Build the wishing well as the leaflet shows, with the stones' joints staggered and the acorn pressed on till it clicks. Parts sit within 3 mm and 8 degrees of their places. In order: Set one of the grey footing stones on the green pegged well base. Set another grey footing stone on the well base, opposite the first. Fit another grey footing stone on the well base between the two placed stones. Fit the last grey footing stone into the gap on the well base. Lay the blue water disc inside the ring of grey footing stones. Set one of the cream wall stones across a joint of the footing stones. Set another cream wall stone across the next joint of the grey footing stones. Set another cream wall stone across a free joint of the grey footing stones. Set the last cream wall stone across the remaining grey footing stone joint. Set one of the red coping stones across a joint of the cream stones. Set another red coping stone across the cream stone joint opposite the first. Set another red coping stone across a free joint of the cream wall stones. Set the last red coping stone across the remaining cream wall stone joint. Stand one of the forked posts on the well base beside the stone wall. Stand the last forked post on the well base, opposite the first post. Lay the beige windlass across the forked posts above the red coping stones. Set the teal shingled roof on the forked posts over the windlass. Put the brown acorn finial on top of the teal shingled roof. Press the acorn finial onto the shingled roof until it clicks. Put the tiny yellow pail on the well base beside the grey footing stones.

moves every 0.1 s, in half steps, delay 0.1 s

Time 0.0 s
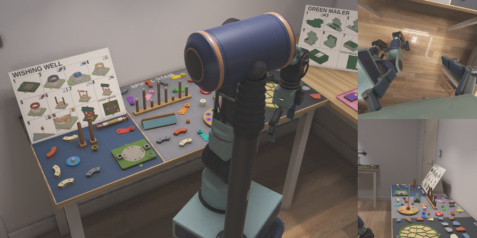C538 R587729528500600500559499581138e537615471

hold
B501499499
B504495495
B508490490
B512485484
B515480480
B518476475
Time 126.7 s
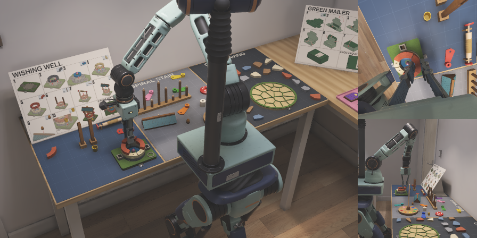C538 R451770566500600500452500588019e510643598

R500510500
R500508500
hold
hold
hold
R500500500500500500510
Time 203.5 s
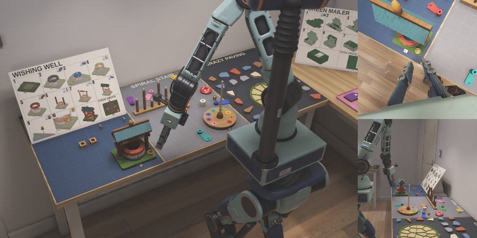C538 R485759549470595509531501595033e553625568

R507456482499500498531
R503474490
R502488496
hold
hold
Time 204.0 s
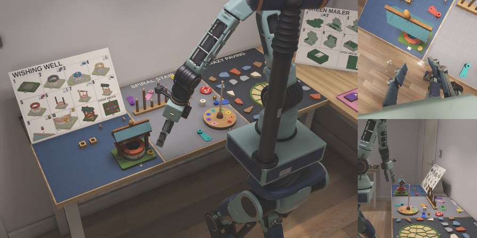C538 R487750546471595509531500595070e563620563

hold
hold
hold
hold
hold
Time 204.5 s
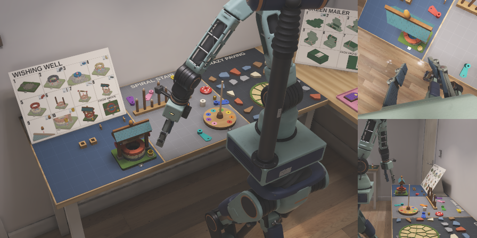C538 R487750546471595509531500595070e563620563

hold
hold
hold
hold
hold
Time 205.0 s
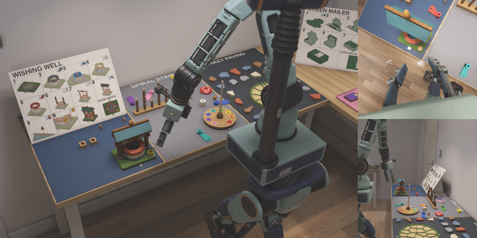C538 R487750546471595509531500595070e563620563

done
